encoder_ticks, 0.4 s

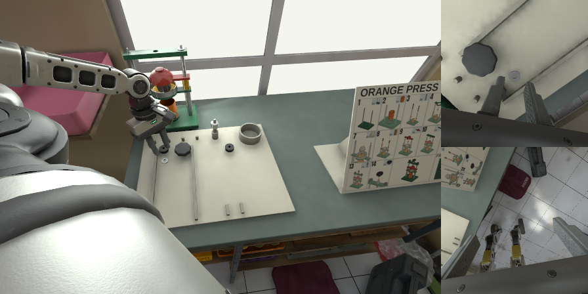R joints 124 33 -109 73 -63 98 -143, 505 -211 407, 0 0 -100, 0 -100 0, 110. L joints 61 94 -92 103 96 -59 92, 294 467 71, 0 -16 -99, -100 3 0, 30. Torso joints 470. Base. Head 41 48. Camera 99 52 541, 50 44 -74, 66 -75 0
3459,2426,806,2883,1328,3169,426,110,2747,3122,1000,3215,3135,1380,3099,30,470,0,0,2048,2519,2594

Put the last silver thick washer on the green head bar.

3459,2425,806,2882,1328,3169,425,110,2732,3106,987,3204,3129,1408,3101,30,470,0,0,2048,2518,2594
